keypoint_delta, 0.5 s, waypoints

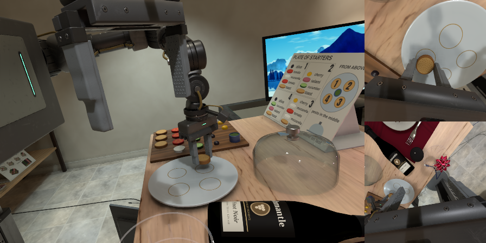R -44 44 235, 0 100 0, -61 0 -80, 110. L 14 303 594, -1 100 0, -78 -1 -62, 43. Base. Camera 349, -5 30 95, 99 15 0

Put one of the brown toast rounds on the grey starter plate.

R499500501 L498512500505501503498500497 B500500500
